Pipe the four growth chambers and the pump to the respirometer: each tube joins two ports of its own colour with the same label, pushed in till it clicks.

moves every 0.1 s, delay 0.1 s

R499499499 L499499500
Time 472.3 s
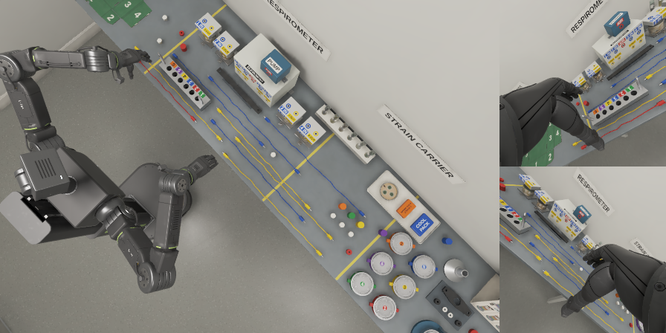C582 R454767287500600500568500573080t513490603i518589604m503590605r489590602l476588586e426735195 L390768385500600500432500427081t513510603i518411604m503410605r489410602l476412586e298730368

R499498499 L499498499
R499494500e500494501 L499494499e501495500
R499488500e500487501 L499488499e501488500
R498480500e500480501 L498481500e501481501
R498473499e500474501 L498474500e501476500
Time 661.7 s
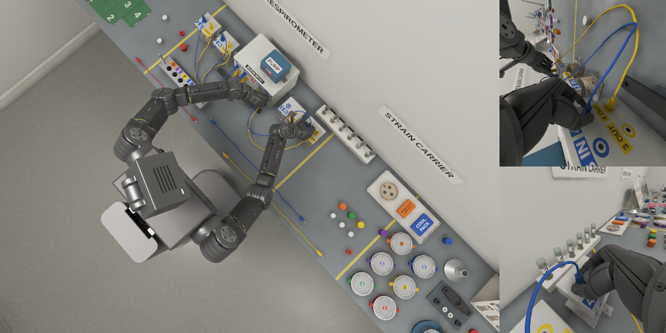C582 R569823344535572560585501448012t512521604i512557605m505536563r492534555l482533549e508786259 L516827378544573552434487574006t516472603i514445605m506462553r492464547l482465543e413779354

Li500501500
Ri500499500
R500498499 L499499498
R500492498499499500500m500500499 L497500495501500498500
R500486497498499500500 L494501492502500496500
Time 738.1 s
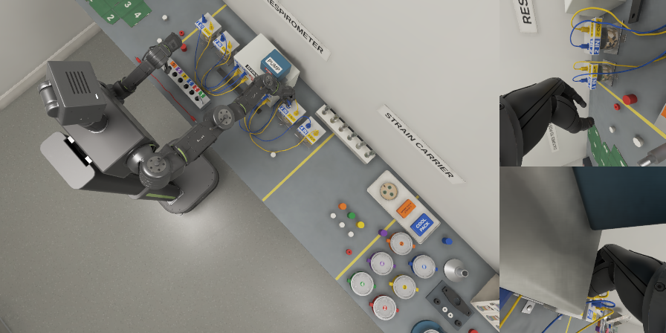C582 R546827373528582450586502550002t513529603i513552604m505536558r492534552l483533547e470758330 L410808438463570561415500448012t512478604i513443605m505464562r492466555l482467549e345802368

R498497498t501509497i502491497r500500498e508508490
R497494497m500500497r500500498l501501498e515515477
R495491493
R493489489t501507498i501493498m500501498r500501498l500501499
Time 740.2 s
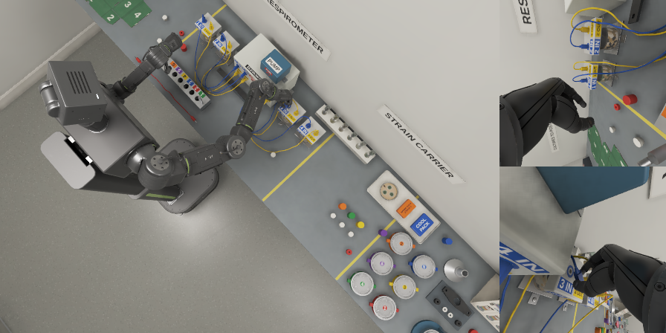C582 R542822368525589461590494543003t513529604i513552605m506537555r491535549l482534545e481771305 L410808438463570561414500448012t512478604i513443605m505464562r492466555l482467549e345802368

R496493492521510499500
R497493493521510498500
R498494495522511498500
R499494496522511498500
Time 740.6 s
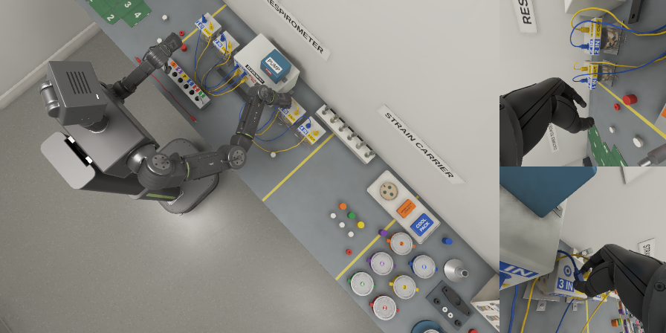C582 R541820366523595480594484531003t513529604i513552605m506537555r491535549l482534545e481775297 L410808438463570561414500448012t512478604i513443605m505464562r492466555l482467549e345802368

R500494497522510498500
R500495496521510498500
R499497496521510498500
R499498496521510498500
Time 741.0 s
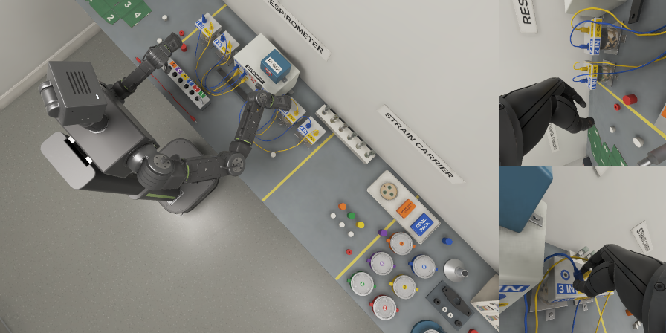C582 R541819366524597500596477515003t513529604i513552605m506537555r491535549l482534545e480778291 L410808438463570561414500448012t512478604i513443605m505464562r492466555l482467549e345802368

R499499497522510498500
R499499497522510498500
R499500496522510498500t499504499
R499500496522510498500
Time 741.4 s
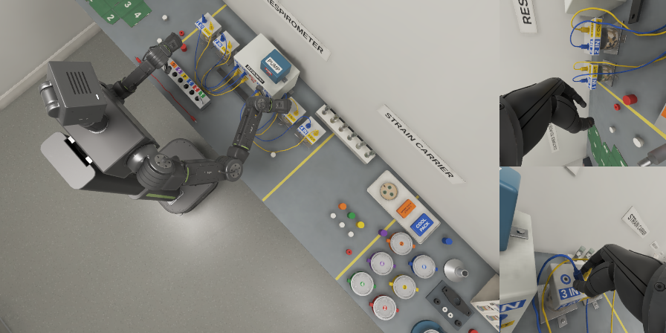C582 R541818365527594519596473499003t513529604i513552605m506537555r491535549l482534545e477782286 L410808438463570561414500448012t512478604i513443605m505464562r492466555l482467549e345802368

R499500497521510498500
R499500497521511498500
R500501498521510498500
R502501501522510498500t502504499
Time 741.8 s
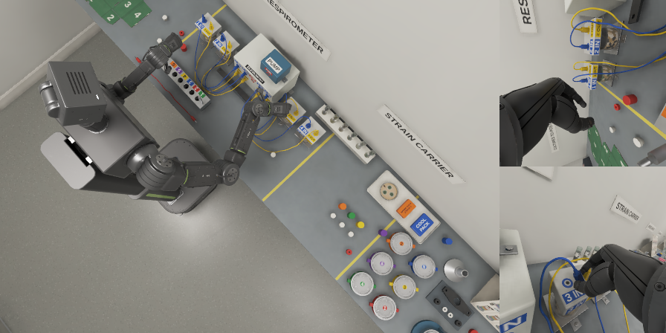C582 R541818365531587537595474482003t511529604i513552605m506537555r491535549l482534545e473786283 L410808438463570561414500448012t512478604i513443605m505464562r492466555l482467549e345802368

R504502503522510498500
R506503505522510498500
R507503506521510498500
R506503505518509499500
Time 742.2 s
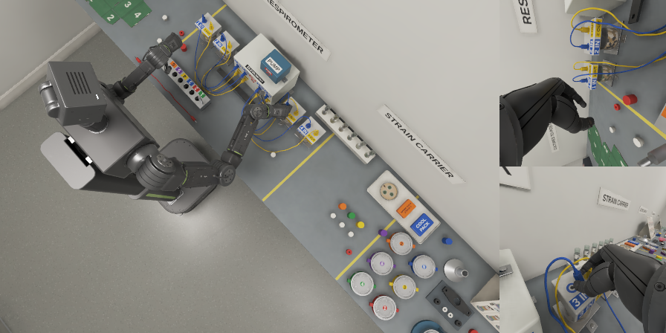C582 R543819366538576553592478466003t512529604i513552605m506537555r491535549l482534545e469789284 L410808438463570561414500448012t512478604i513443605m505464562r492466555l482467549e345802368

R504502505514507499500
R504501503
R503500503
R503499502
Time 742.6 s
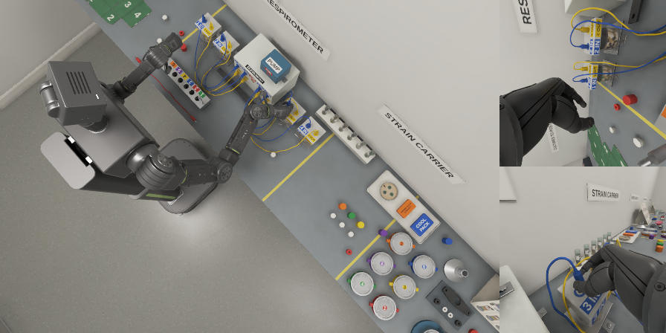C582 R545819369543566561588484456003t512529604i513552605m506537555r491535549l482534545e466790287 L410808438463570561414500448012t512478604i513443605m505464562r492466555l482467549e345802368

hold
hold
hold
R499499500501500500500
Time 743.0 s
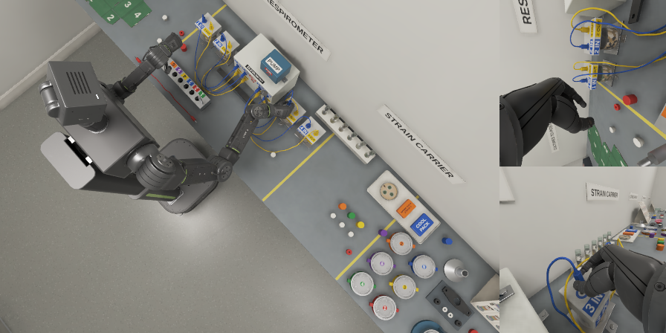C582 R546819369544565562588484455003t512529604i513552605m506537555r491535549l482534545e467790288 L410808438463570561414500448012t512478604i513443605m505464562r492466555l482467549e345802368

R500501502502500502500
R501503504504500505500
R501503504
R500504502
R499505500
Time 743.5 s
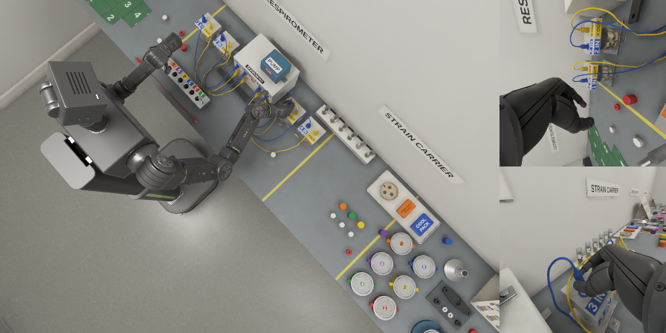C582 R546820370542565564588488454003t512529604i513552605m506537555r491535549l482534545e467790289 L410808438463570561414500448012t512478604i513443605m505464562r492466555l482467549e345802368

R499505499
R499505499
R499504499
R499502498
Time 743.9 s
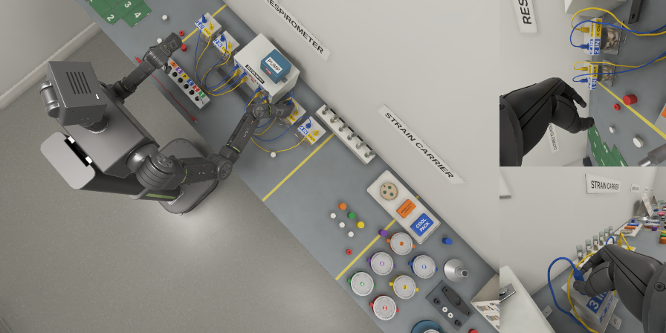C582 R546822371541565564588490454003t512529604i513552605m506537555r491535549l482534545e467790290 L410808438463570561414500448012t512478604i513443605m505464562r492466555l482467549e345802368

R498500496
R497499495
R497499495
R497499496
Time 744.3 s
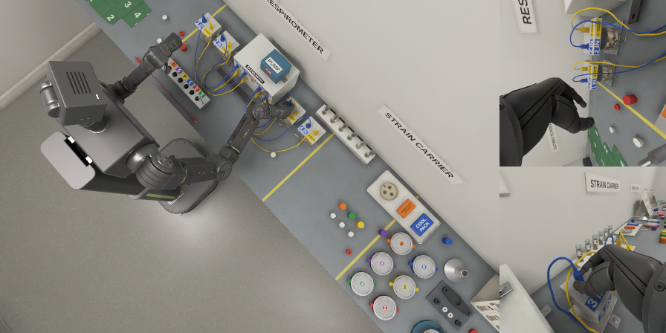C582 R546823370541565564588490454003t512529604i513552605m506537555r491535549l482534545e466790289 L410808438463570561414500448012t512478604i513443605m505464562r492466555l482467549e345802368

R498500498
Re503499499
R499500499t502505499i500497499
hold
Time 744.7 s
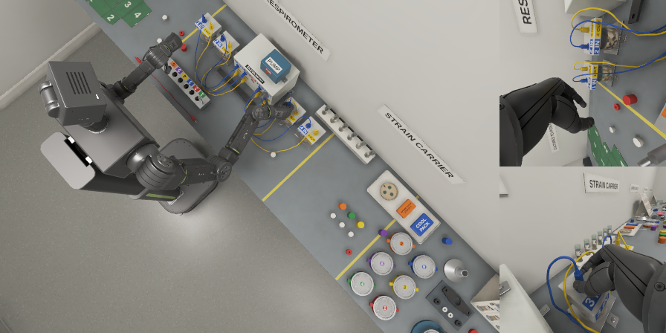C582 R545823369541565564588490454003t512529604i513552605m506537555r491535549l482534545e466790288 L410808438463570561414500448012t512478604i513443605m505464562r492466555l482467549e345802368

hold
hold
hold
R499502499503500499500t501505498i501494498m500500501r500500501
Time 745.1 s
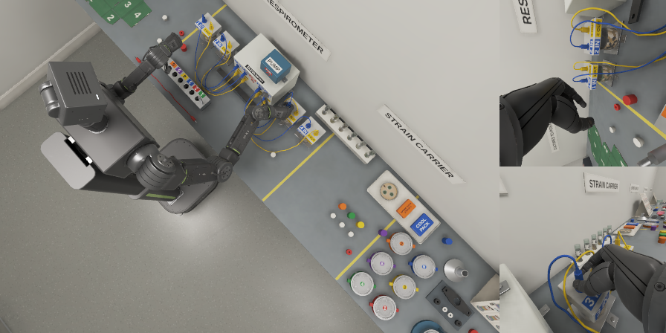C582 R545823369541565564588490454003t513529604i513553605m506537556r491535549l482534545e467790288 L410808438463570561414500448012t512478604i513443605m505464562r492466555l482467549e345802368

R498505498505500498500t501510497i502489497m500499500r500500499
R497508498505500498500t501511496i502488496m500500498l500501499
R497508498t501513496i502487496r500501498
R498508499502504499500t500515494i502484494l500501498
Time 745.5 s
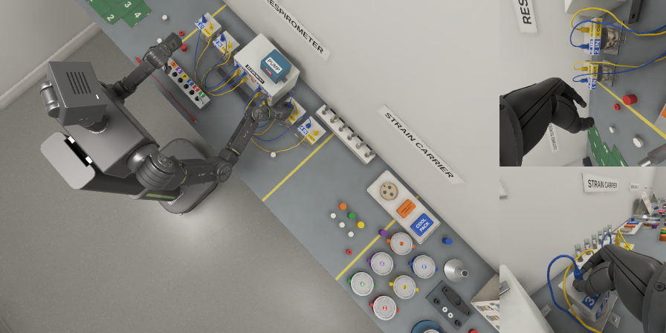C582 R545824369542562567588490454001t514530604i513552605m506537555r491535549l482534545e466791287 L410808438463570561414500448012t512478604i513443605m505464562r492466555l482467549e345802368

R498508500501508500500t500518493i503481492m500501499
R498507501500514500500t500520492i504478491r500500499
R498506501499517501500t500522490i505476489m500500499
R498504501499515501500t500524488i505474487
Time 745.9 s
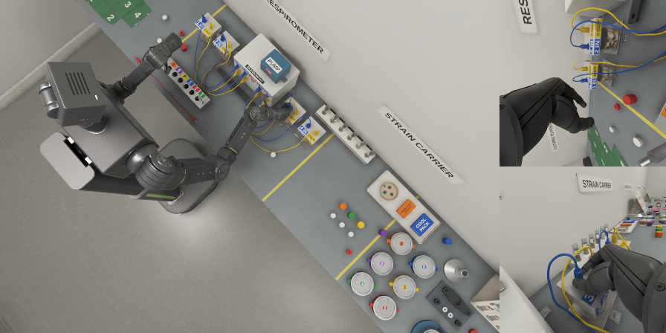C582 R545825369547560565585490448001t515531604i513552605m506538553r491536548l481535543e464792290 L410808438463570561414500448012t512478604i513443605m505464562r492466555l482467549e345802368

Rt499524488
R499500500i505473486
R500498500500502500500t499518492i504479491
R500497500t500506498i501492498
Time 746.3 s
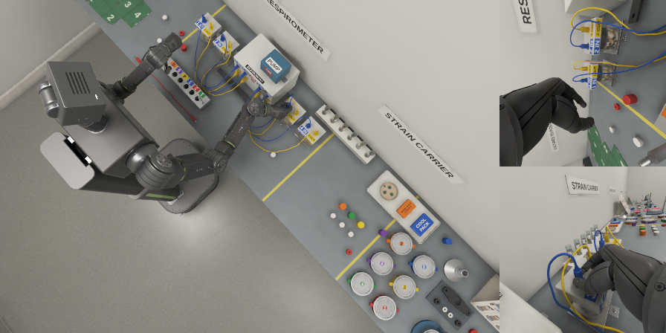C582 R545825369554561558578490438000t515532603i514552605m506538553r492536547l481535543e462791296 L410808438463571561414500448012t512478604i513443605m505464562r492466555l482467549e345802368

R499496500t501500500i501500500
Rt501499500i501501500
R499497499t501499500i500502500
Rt501498500i500502500
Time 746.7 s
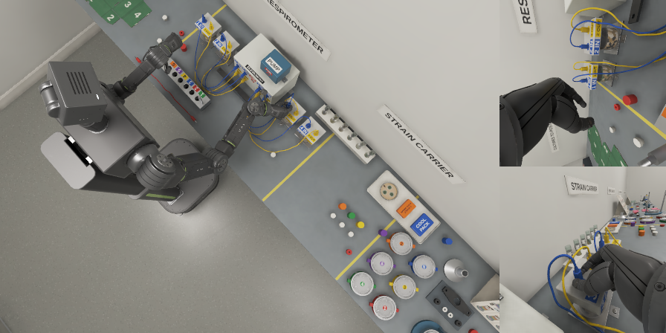C582 R545825369554561558577490438003t515530604i513554605m506538553r492536547l481535543e462791296 L411808438463570561414500448012t512478604i513443605m505464562r492466555l482467549e345802368

Rt500498500i500502500
hold
Rt499496500i499500500m500499504r500499503l500500502
R500498500500500501500t498495500m500500505l501498504
R501493500499502505500m500500506r500498504l500499503
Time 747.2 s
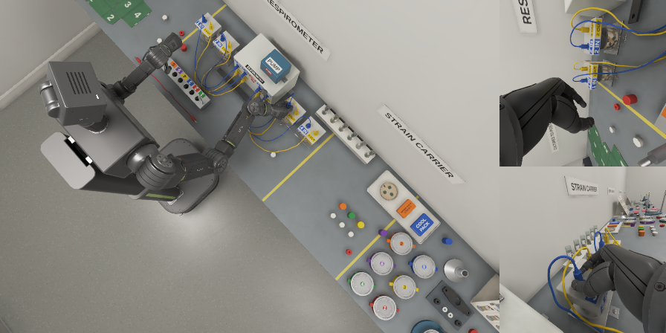C582 R545824369554561558577490438007t515527604i513556605m506537554r492536548l481535543e462791296 L410808438463570561414500448012t512478604i513443605m505464562r492466555l482467549e345802368

R502488500497504510500t498497501i500501500m500498504r500499504l501499504
R502484500496507514500m500499503r500499504l501499503
R502484501495507515500r500500503
R501487501496505512500m500500502l500500501
